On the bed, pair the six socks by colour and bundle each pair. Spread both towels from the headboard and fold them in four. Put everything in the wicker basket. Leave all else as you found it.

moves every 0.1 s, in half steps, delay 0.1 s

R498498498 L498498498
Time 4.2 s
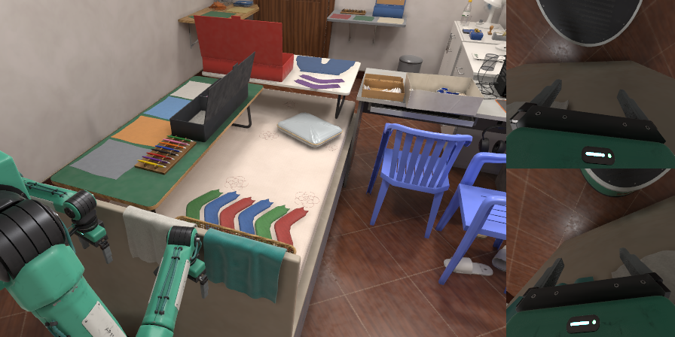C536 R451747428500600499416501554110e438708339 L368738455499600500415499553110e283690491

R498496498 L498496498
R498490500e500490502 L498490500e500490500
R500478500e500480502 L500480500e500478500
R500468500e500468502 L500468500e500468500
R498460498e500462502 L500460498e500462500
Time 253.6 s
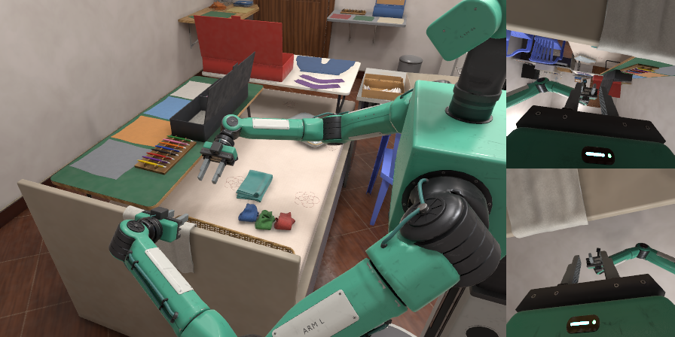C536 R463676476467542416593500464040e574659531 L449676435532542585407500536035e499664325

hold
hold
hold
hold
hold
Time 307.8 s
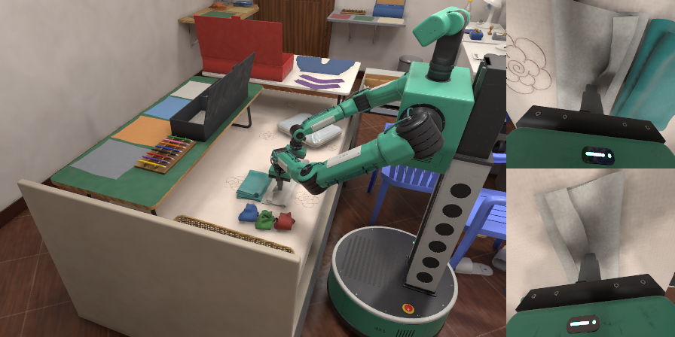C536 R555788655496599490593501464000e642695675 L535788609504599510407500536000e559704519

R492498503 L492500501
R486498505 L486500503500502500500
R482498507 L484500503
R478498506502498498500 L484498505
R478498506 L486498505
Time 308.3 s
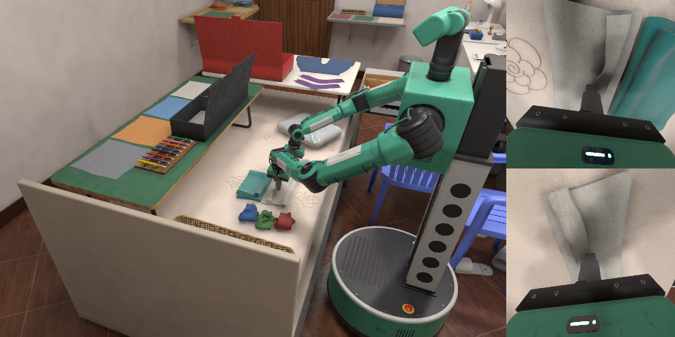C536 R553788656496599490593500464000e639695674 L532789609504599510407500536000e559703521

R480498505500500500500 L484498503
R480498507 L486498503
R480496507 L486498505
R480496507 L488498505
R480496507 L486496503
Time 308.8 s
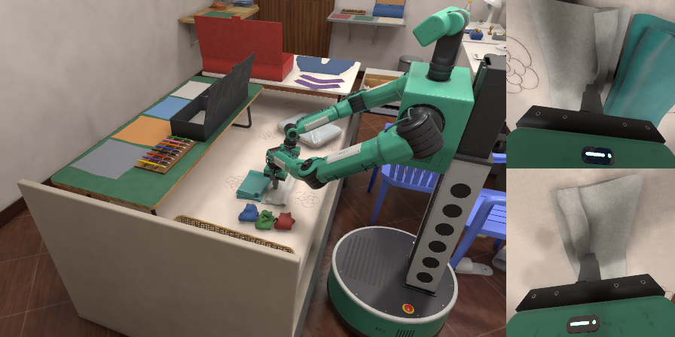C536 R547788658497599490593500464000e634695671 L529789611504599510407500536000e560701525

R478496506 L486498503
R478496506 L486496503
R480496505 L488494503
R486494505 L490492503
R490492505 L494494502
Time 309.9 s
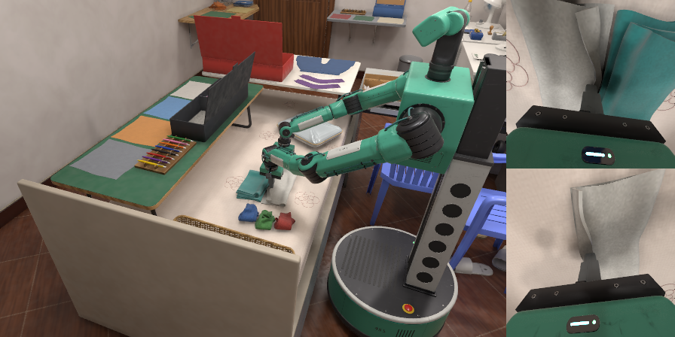C536 R540787661497599490593500464000e628694667 L524788613504599510407500536000e560698530

R494468500 L498466498
R494454502 L496454496500498500500e479484483
R501450508502500500500 L495450490e474484478
R510450521 L490448479502500500500e471488464
R518454533 L487454465e472494450
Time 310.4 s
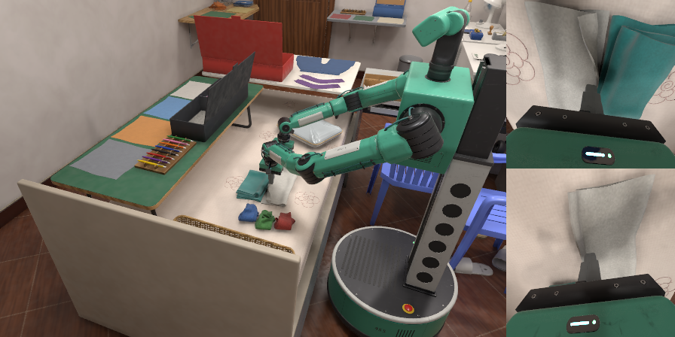C536 R539781661496599490593500464000e629691670 L523781613504599510407500536000e556696525

R530462550 L480460447504500498500e469496438
R536470558 L476466440
R534478556 L476476442
R529486544 L485486453502500498500
R518494525e509490511 L492494473
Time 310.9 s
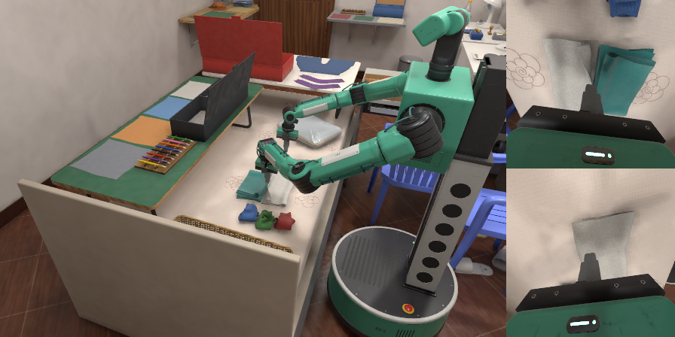C536 R546770674496600491593500464000e637686678 L518770600504599512407500536000e548695509

L497498488
hold
hold
R502496498 L510502493500500502500
L519506487502500504500
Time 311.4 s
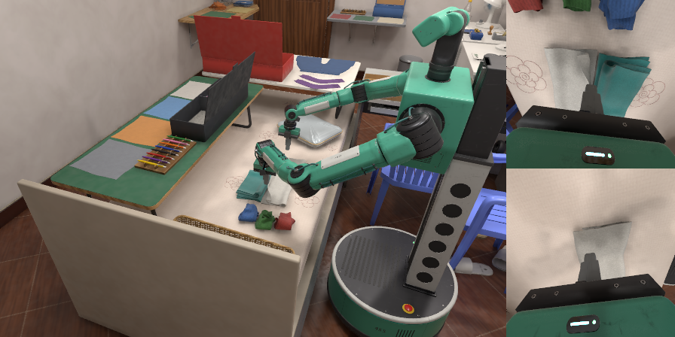C536 R548770678496600491593500464000e639685680 L517770597505599512407500536000e547696505

L528516478502500504500
L530522472502500504500
L530528472502500506500
L526530474502500506500
L523530480502500504500
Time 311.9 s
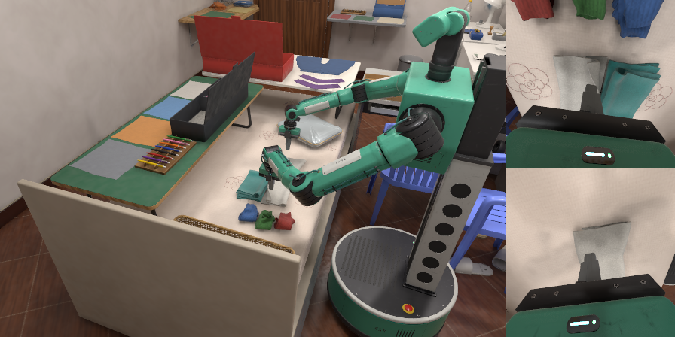C536 R548770678496600491593500464000e639685680 L523774592501599514407496536000e549700497

L517534481502500504500
L513538483
L511540483
L505534488
L503526492e504504504
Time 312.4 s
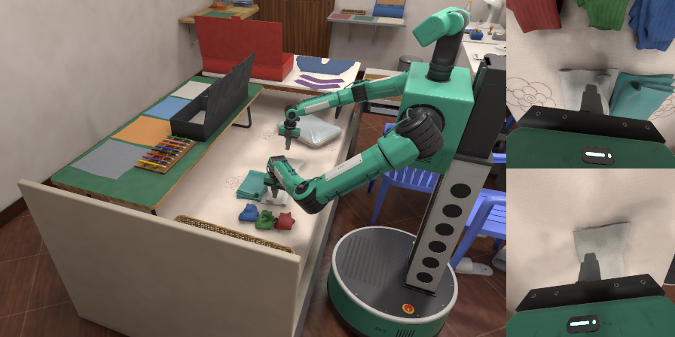C536 R548770678496600491593500464000e639685680 L527783588498599515407493536000e552704493

L502512496
hold
hold
L496498500
L488500503
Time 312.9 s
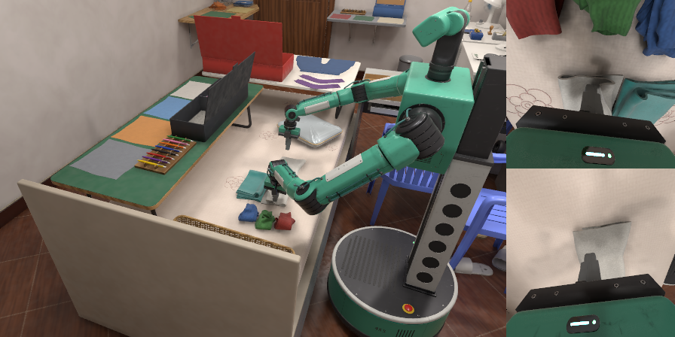C536 R548770678496600491593500464000e639685680 L527788586498599515407493536000e553705493

L480498505
L476498508
L475498508
L472496506
L473494508
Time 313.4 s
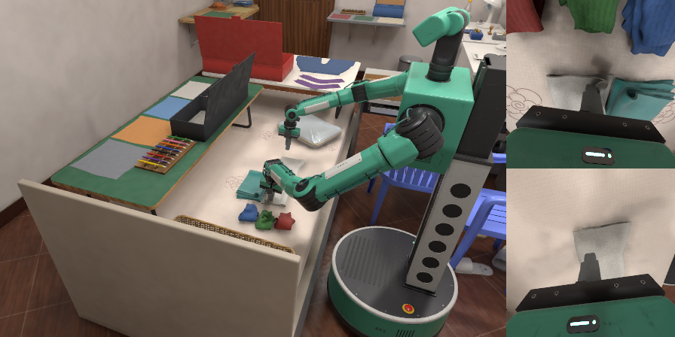C536 R548770678496600491593500464000e639685680 L522788588499599515407493536000e552704496

L475490508
L476488508
L476486506
L480482507
L484478505
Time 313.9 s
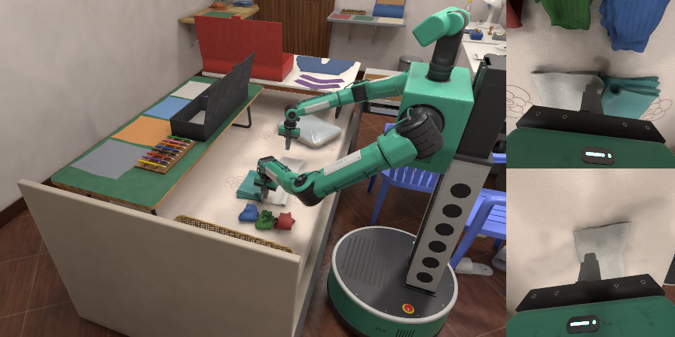C536 R548770678496600491593500464000e639685680 L515786590499599515407493536000e551702501

L488474505
L490472503
L492470501
L494470500
L496474500
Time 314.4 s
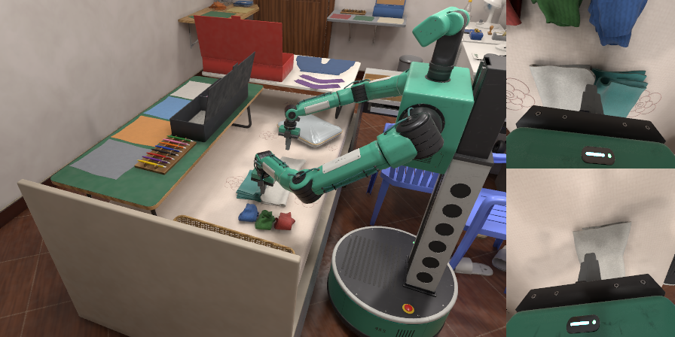C536 R548770678496600491593500464000e639685680 L512780592499599515407493536000e549699501

L500480500
hold
L500496498
hold
hold
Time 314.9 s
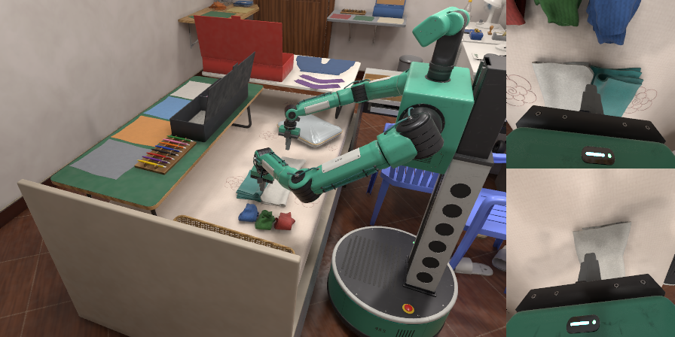C536 R548770678496600491593500464000e639685680 L512776592498599515407493536000e548698501

R504498498500508500540 L500492496500500500540
R506498498500516500500 L499484492500500498540
R510500499500526498500 L495474486500500498540
R512500499500532498500 L493468480500500496526
R512502497498534498500 L488464479500500496500
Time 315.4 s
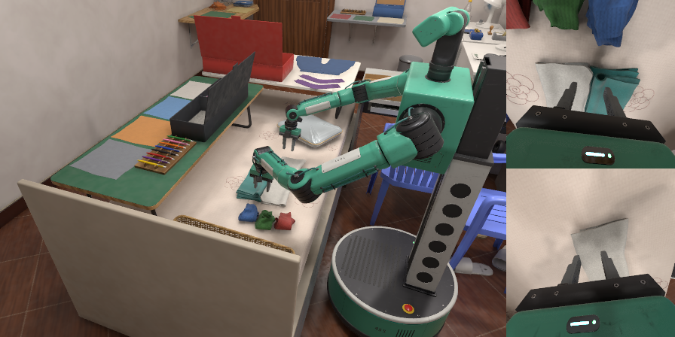C536 R549770678496600491588499452040e640685680 L511773590500599515407494536060e547697499

R512502497498536498500 L486464477498500496500
R512504499500536498500 L486462473498500496500e485478483
R512504499500536498500 L486462471
R512502497498536498500 L484460467500500496500
R510502497498536498500 L484460467498498496500
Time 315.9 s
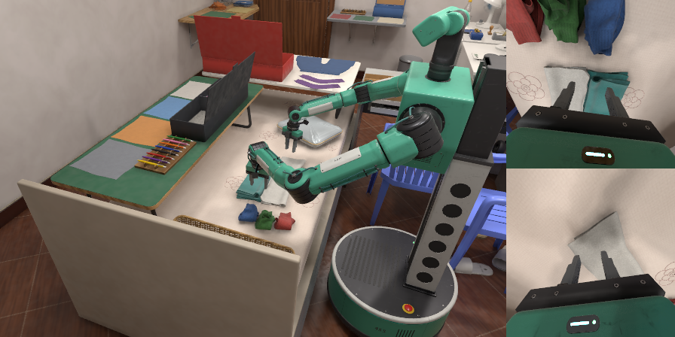C536 R552772678495600492568497426040e643687681 L507763584503599514407497536060e543693493

R510504499498536500500 L481456465498492496500
R510504499498536502500 L481458465496484498500
R512504497498536502500 L479456459496478498500
R510504497498534502500 L479456457494474500500
R508506497498534502500 L474454452494474500500
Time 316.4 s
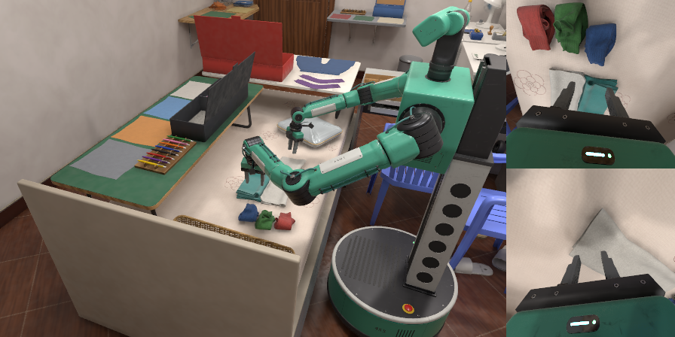C536 R555773678492599492540496409040e648688682 L502753574503599512403501524060e541688486

R508506497498536504500 L472452450494474500500
R508506497498536504500 L470452446496474498500
R510506499496536504500e512504501 L470450442496474498500
R510508497496536502500 L468450440494474500500
R510508499498536502500 L465448436494474500500
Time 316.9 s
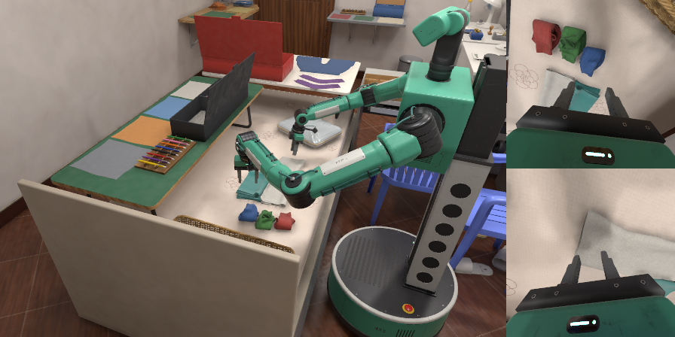C536 R556775677487599493513495401040e652690682 L495742562501600508400501503060e538683476

R508508497498534504500 L463448434494474500500e490470467
R508508497498534504500 L463446431494474500500e491466463
R508508497496536504500 L463446429494474500500
R506508500496534504500 L461446429496474498500
R506508500498528502500 L468454440496478498500
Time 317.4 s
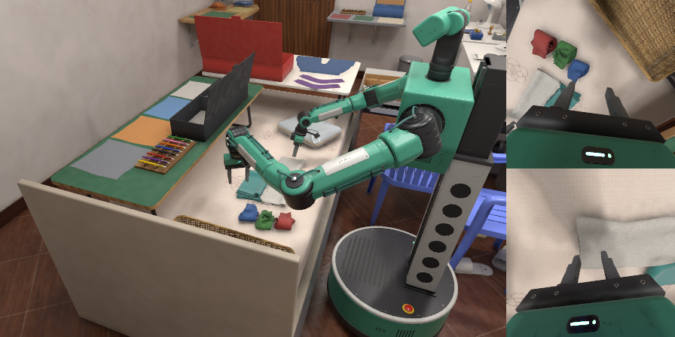C536 R559778677482598496477492403040e656692682 L484727543500600502403500477060e537676466

R504504498500520502500 L477466456496484500500
R504502498500512500500 L488482477
L495492490
L500498498500500500500
hold
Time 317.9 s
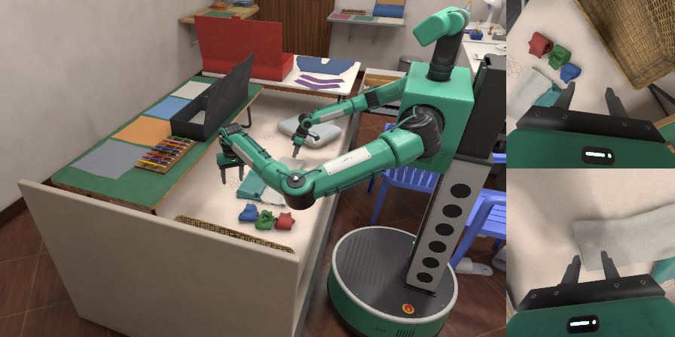C536 R559779677481598498465491407040e658694681 L480721536500600500405500468060e536672462

L502498500
R500506500
R498516504
R496528506
R495532508500498502500
R494530506
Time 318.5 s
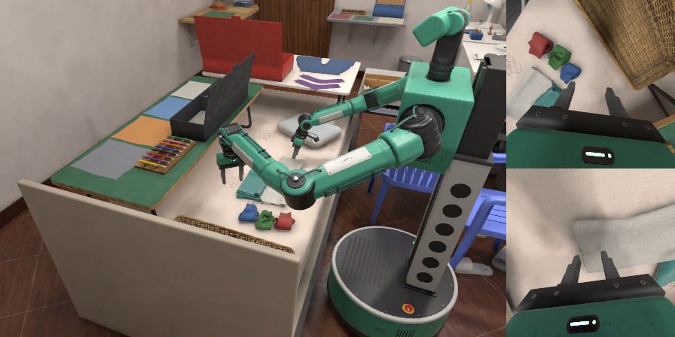C536 R559783678481598498465491407040e656695680 L480721536500600500405500467060e536672462

R496520506
R498510502
hold
hold
hold
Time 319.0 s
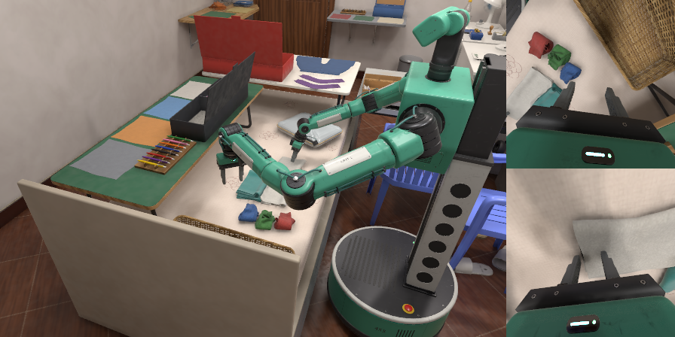C536 R558788679480598498466491406040e654697678 L480721536500600500405500467060e536672462

hold
R502502498
R502504498
R500506498
R500504500
R502504500
R502504500
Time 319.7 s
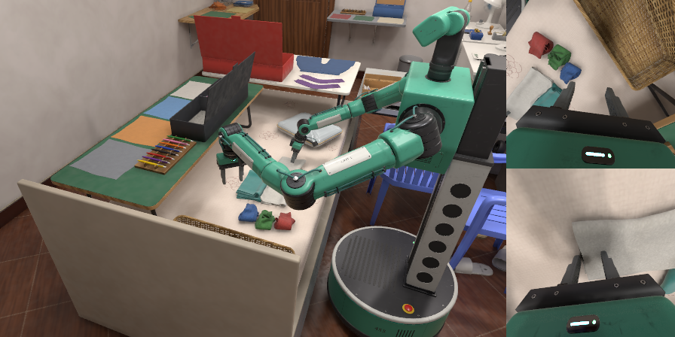C536 R558789679480598498466491406040e654698677 L480721536500600500405500467060e536672462

R502506500
hold
hold
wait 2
R500504498502500500497
hold
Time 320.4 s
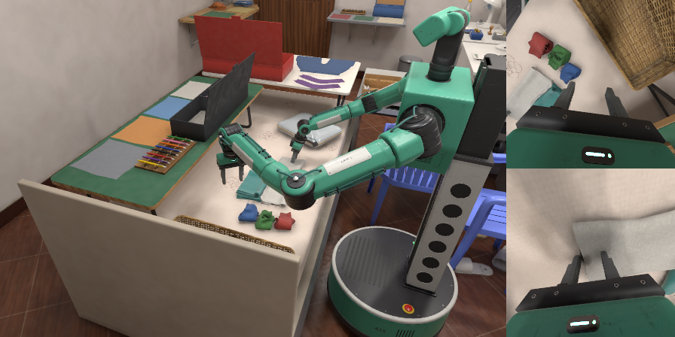C536 R558790679480598497466491406040e654698677 L480721536500600500405500467060e536672462

R500502496
R500504498500500500497
R500504496
R500504496502500500497
R500504496
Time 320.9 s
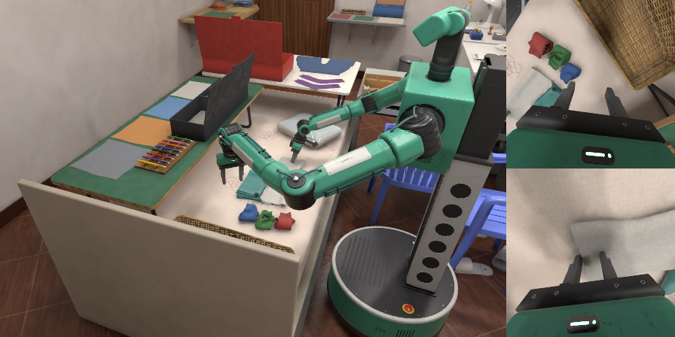C536 R557790679480598497466491406035e654699677 L480721536500600500405500467060e536672462

R500504496500500500497
hold
R500504496502500500497
R500504494
R500504496502500500497
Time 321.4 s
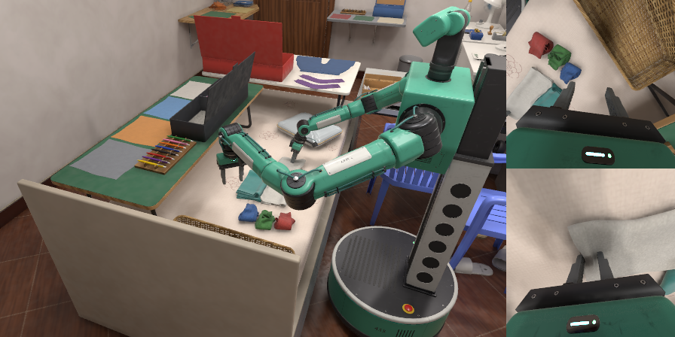C536 R557790678480598497466491406026e653699677 L480721536500600500405500467060e536672462

R500504494
R500504496500500500497
R500504494
R500504496500500500497
R500504494
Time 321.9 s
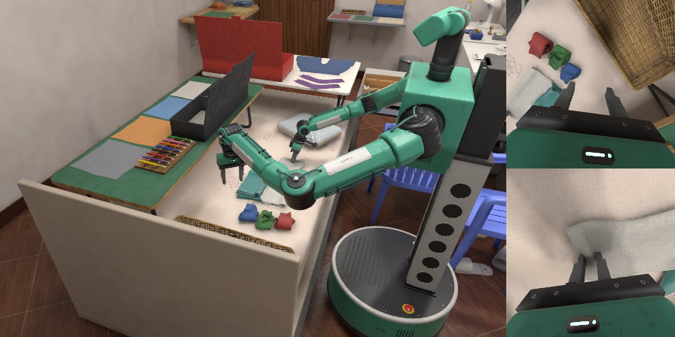C536 R557790677480598498466491406021e653699676 L480721536500600500405500467060e536672462

R500504494502500500497
hold
R500504494500500500497
hold
R502504496500500500497
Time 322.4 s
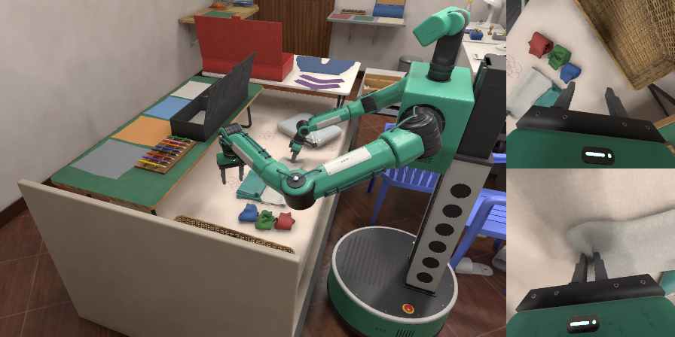C536 R556790676480598498466491406014e653699676 L480721536500600500405500467060e536672462

hold
hold
R502504496500500500495
R502504496500500500504
R502504498500500500504
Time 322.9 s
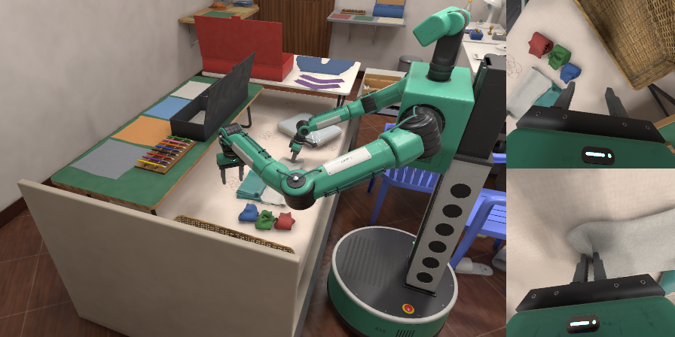C536 R556790676480598498466491406011e653699676 L480721536500600500405500467060e536672462

hold
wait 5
R499490492502502500500
R497474486504502500500
R495456480506500500500
R492442475506500498500
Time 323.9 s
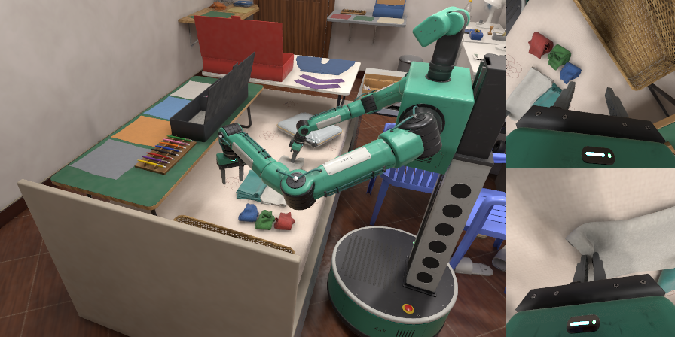C536 R556788675480598499465492406010e653698677 L480721536500600500405500467060e536672462

R490438469508502497500
R487440465508502497500
R487446459508502497500
R485448453508502499500
R482450449510502499500
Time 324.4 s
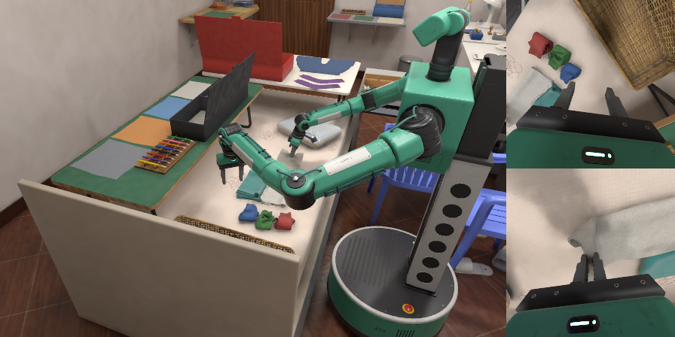C536 R553774668482598505464498407010e652695679 L480721536500600500405500467060e536672462

R482456445510502497500
R480462443510502497500e457498485
R480470441510502497500e455498481
R478474441510502497500
R477478437510502497500
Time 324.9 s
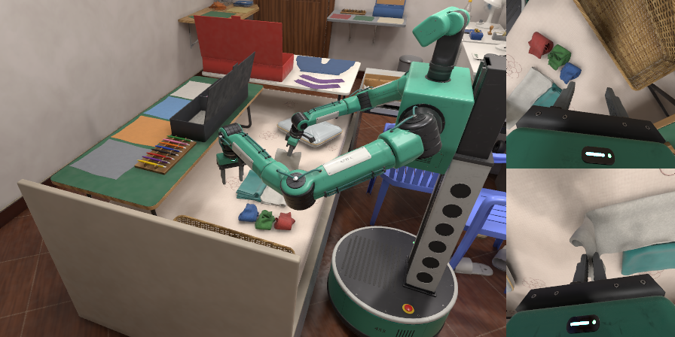C536 R548763653483598515463508408010e644695676 L480721536500600500405500467060e536672462

R477482435510502497500
R477484433512502497500
R477488433512502497500
R477492435510502499500
R477500437510502499500
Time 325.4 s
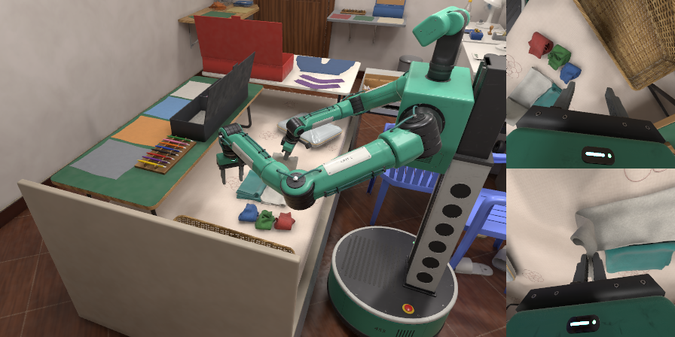C536 R542758636486596524461517410010e631697667 L480721536500600500405500467060e536672462

R475508438510502499500e448508450
R477514435510502499500e448508446
R477518437510502499500e452510441
R480524439510502499500e455512437
R478526441510502501500
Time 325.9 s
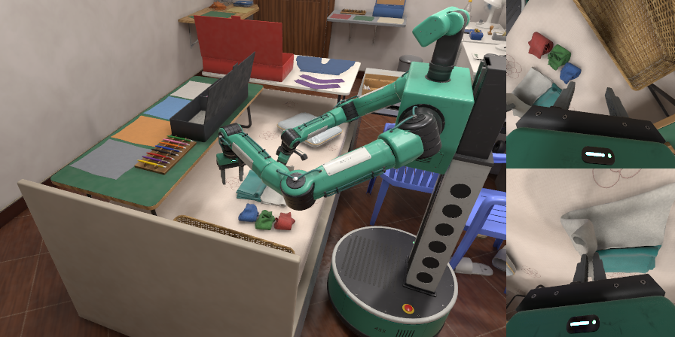C536 R535761619488594533460526412010e619700653 L480721536500600500405500467060e536672462

R480530441510502501500
R482532445510502499500
R482536447508502499500
R482538451508502499500
R487534461506502502500
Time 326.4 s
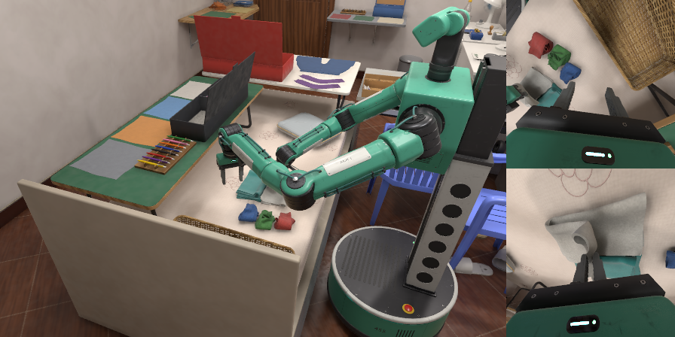C536 R530770604490591541458533416010e610703636 L480721535500600500405500467060e536672462

R492526473504502502500
R497514488
hold
hold
hold
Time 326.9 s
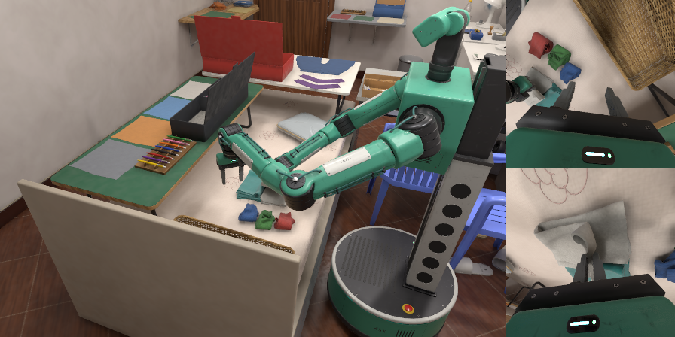C536 R528776598490589544457536417010e607704627 L480721536500600500405500467060e536672462

hold
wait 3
R500502496506500498500
R497504490512502495500
R495508480517504491500
R492514478521506488504
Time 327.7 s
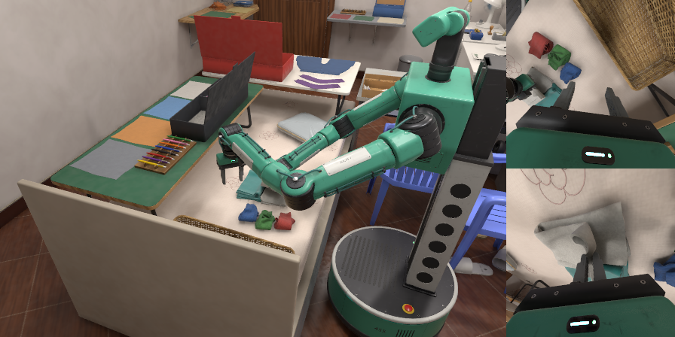C536 R527777597493587549457541420010e605704623 L480721536500600500405500467060e536672462

R492518475519506491500
R492520476516504493500
R495520480510502495500
R497514486506502498500
R502506494
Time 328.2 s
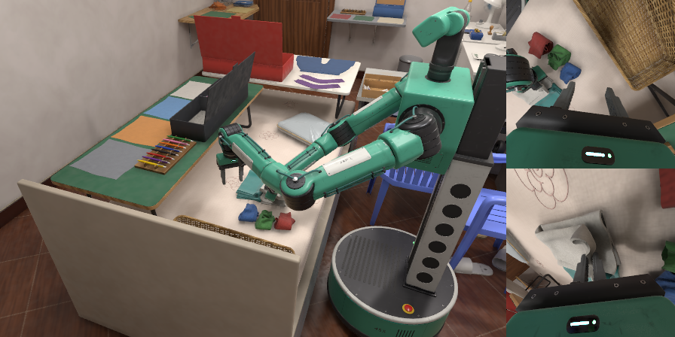C536 R525783591502580561458556428010e599701600 L480721535500600500405500467060e536672462

R502500498500500500500
hold
hold
R508498497492498503526
R512498493486496505500
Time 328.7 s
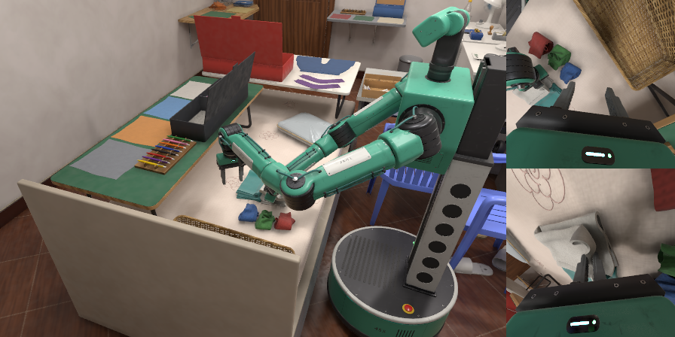C536 R525783590502579561458556428014e598700596 L480721536500600500405500467060e536672462

R516498495482496505500
R513498489480496505500e514510551
R511498483480496505500
R508496475482496505500
R506494471482496505500
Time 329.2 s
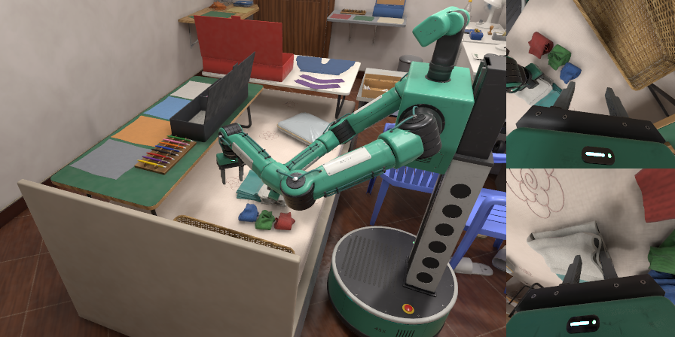C536 R527783587496587548458543420036e602704610 L480721536500600500405500467060e536672462

R502492468480496505500
R498488468480496503500
R496484466482496503500
R494474472484496503500
R497464482484496505500
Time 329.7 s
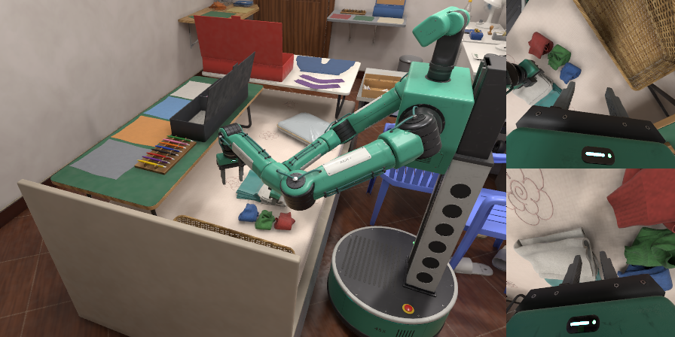C536 R527781579491594533460527412036e605706614 L480721536500600500405500467060e536672462

R495448490486496505500
R496442494486498505500
R498458496e495490520
hold
R502498500500498500500
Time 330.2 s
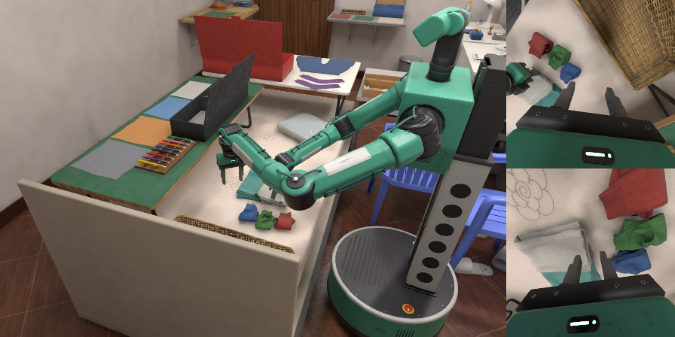C536 R525770576487597522461515409036e605705621 L480721536500600500405500467060e536672462

hold
R502498502
R502494502
R505480510498500500500
R509462517496498500500
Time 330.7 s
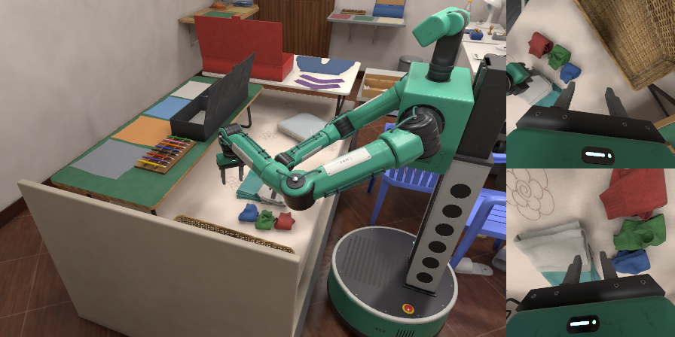C536 R525769576487597522462515409036e605704622 L480721536500600500405500467060e536672462

R514440531494496500500
R517426541494494500500
R520428549492492501500
R522440551492492501500
R522456557494492500500e523484563
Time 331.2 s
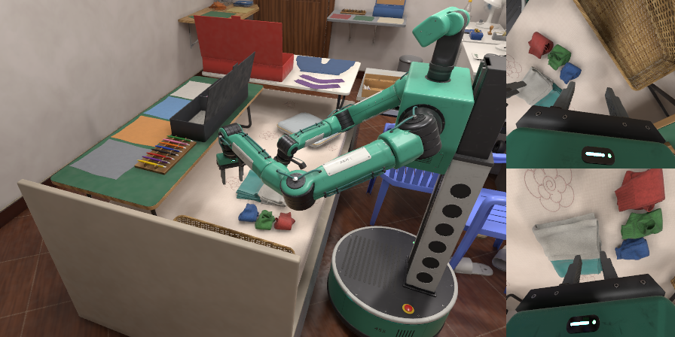C536 R529754586485598515467509406036e609702635 L480721536500600500405500467060e536672462

R522466559498490500500e522482559
R523472563498490498500e524484556
R521474565498490498500
R521476569498488498500
R519476571496488498500
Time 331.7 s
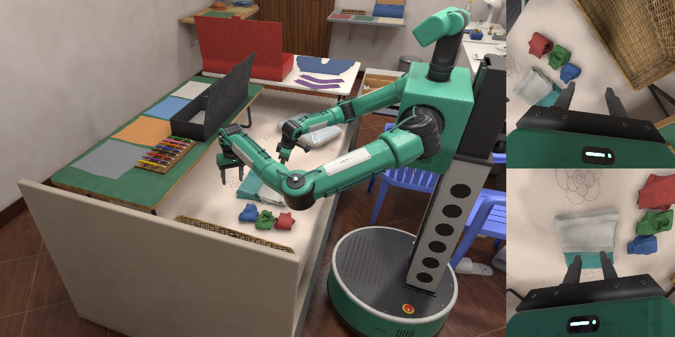C536 R534746602484598511475507403036e616699651 L480721536500600500405500467060e536672462

R519478575496490498500
R520478577498490498500
R520480579498488498500
R520482583498488498500
R520484585498490498500e540474549
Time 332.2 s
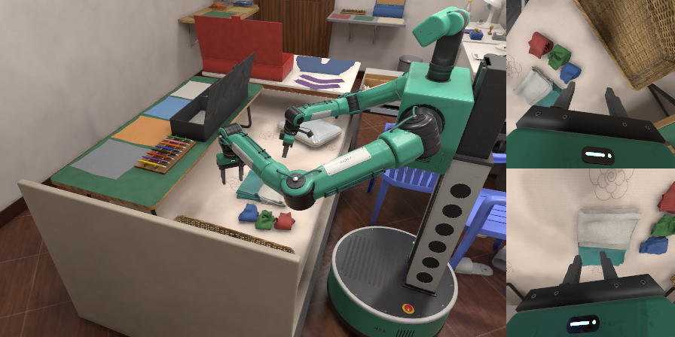C536 R539740622484599507486505401036e625694665 L480721536500600500405500467060e536672462

R518486589498490498500e540472547
R519488593496490500500
R519488595496488500500
R519488597498488500500
R517490601498488498500
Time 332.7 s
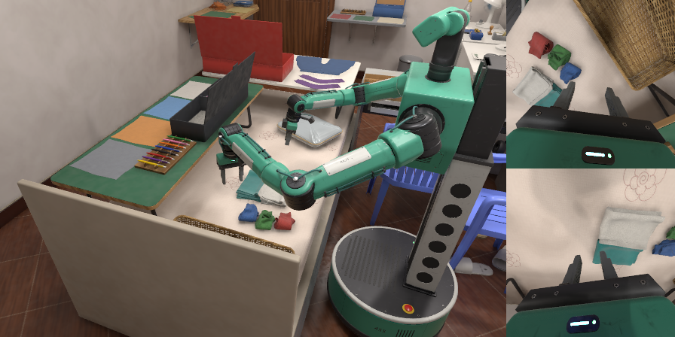C536 R543738643485599503495502400036e637688677 L480721536500600500405500467060e536672462

R518494605498490498500
R518494603498490498500
R516496587498492500500
R513496563500494500500
R508498533
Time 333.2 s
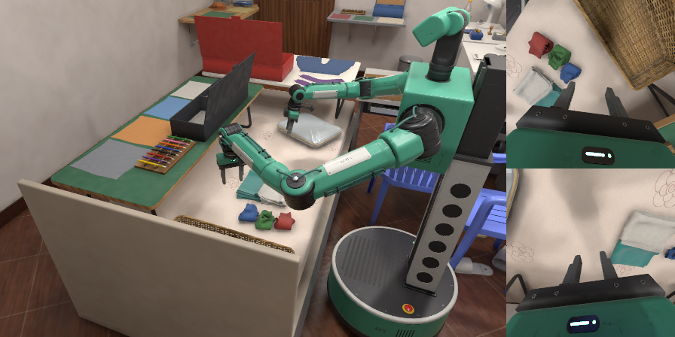C536 R547736670486599499505500400036e646683685 L480721536500600500405500467060e536672462

hold
R500498500500500500500
hold
hold
B500500499
B500500491
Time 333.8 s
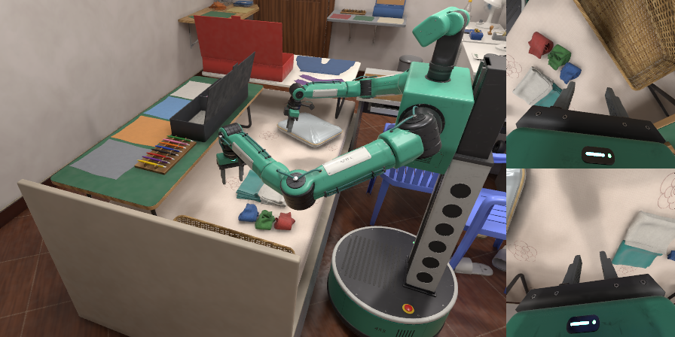C536 R547736673486599499506500400036e648682685 L480721536500600500405500467060e536672462

R502498500 B500500477
B500500461
B500500448
B500500437
B500500430
